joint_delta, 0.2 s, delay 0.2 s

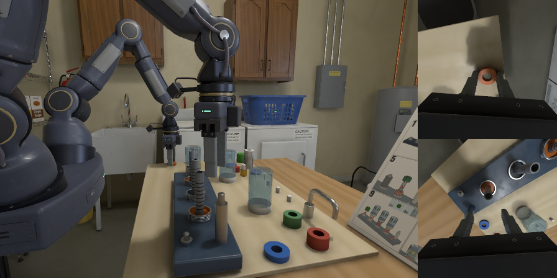R joints -25 25 -35 104 -7 52 31, 439 -259 158, 1 0 -100, 56 83 0, 57. L joints -5 37 -20 115 -18 28 -14, 407 266 24, 0 0 -100, 32 95 0, 37. Torso joints 571. Base. Camera 315 -646 280, 27 95 -17, 96 -27 0

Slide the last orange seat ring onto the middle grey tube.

R613561527275537641361500 L502501501498501501499490 B500500500
